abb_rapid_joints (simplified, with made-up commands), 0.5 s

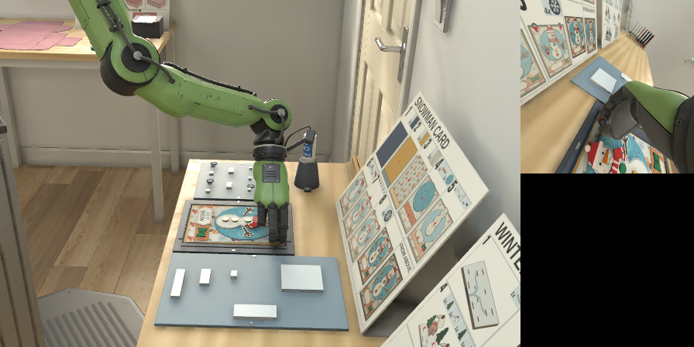R joints 5 33 60 -84 115, 324 -544 20, 0 0 -100, -55 -84 0, 15, tips 15 31 125, 25 61 127, 6 60 126, -10 42 57. Torso joints 854. Base. Camera -261 -1350 645, 50 74 -45, 83 -55 2
MoveAbsJ [5.2,33.4,60.3,-83.8,114.7], v10, fine, tool0;
g_MoveTo 14.6;
Set_thumb [14.8,30.9,125.0];
Set_index [24.9,61.1,126.8];
Set_middle [6.4,59.9,125.9];
Set_ring [-9.9,42.4,57.1];
Set_torso [854.3];
Set_base [0.0,0.0,0.0];

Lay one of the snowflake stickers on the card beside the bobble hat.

MoveAbsJ [5.3,33.3,60.2,-83.8,114.6], v10, fine, tool0;
g_MoveTo 22.9;
Set_thumb [14.7,27.0,123.9];
Set_index [23.9,65.1,124.9];
Set_middle [6.4,65.7,125.8];
Set_ring [-9.9,39.9,65.6];
